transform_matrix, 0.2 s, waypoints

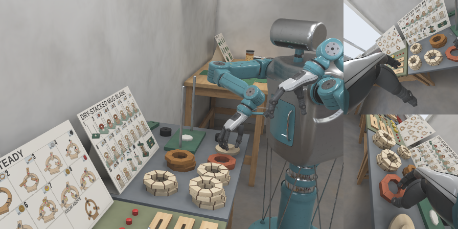R 437 121 74, 0 -1 -100, 97 24 -1, 37, tips 16 22 124, 21 72 125, 4 76 125. L 394 409 307, 0 0 -100, -100 0 0, 96, tips 15 12 123, 21 -106 124, 4 -106 125. Base. Camera 1035 1387 652, -25 -92 -31, -97 25 4
right matrix: -0.236 0.972 -0.005 0.437 0.972 0.236 -0.006 0.121 -0.005 -0.006 -1.000 0.074; gripper: 0.037; thumb: 0.016 0.022 0.124; index: 0.021 0.072 0.125; middle: 0.004 0.076 0.125
left matrix: 0.001 -1.000 -0.001 0.394 -1.000 -0.001 0.003 0.409 -0.003 0.001 -1.000 0.307; gripper: 0.096; thumb: 0.015 0.012 0.123; index: 0.021 -0.106 0.124; middle: 0.004 -0.106 0.125
base: 0.000 0.000 0.000

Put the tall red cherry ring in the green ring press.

right matrix: -0.245 0.970 -0.003 0.438 0.970 0.245 -0.004 0.127 -0.003 -0.004 -1.000 0.057; gripper: 0.041; thumb: 0.016 0.019 0.124; index: 0.021 0.075 0.125; middle: 0.004 0.075 0.125
left matrix: 0.001 -1.000 -0.002 0.394 -1.000 -0.001 0.002 0.408 -0.002 0.002 -1.000 0.306
